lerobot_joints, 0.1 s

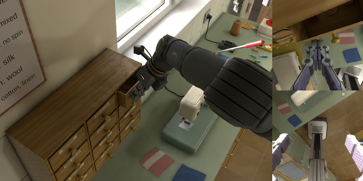R joints 110 -21 7 8 -115 23, 607 9 1470, 0 0 -100, 0 -100 0, 106. L joints -19 134 105 101 -53 -138, 519 464 1305, 27 32 -91, 28 -93 -24, 0. Torso joints 945. Camera -49 699 1974, 64 -26 -72, -38 -93 0
{"right_j1.pos": 109.7, "right_j2.pos": -21.1, "right_j3.pos": 7.1, "right_j4.pos": 7.6, "right_j5.pos": -115.3, "right_j6.pos": 23.3, "right_grip.pos": 100, "left_j1.pos": -18.5, "left_j2.pos": 133.9, "left_j3.pos": 105.3, "left_j4.pos": 101.2, "left_j5.pos": -52.6, "left_j6.pos": -137.8, "left_grip.pos": 0, "t1.pos": 945.2}

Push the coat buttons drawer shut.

{"right_j1.pos": 107.6, "right_j2.pos": -21.1, "right_j3.pos": 10.6, "right_j4.pos": 7.0, "right_j5.pos": -116.9, "right_j6.pos": 23.4, "right_grip.pos": 100, "left_j1.pos": -22.3, "left_j2.pos": 136.1, "left_j3.pos": 100.3, "left_j4.pos": 104.3, "left_j5.pos": -49.1, "left_j6.pos": -140.9, "left_grip.pos": 0, "t1.pos": 945.2}
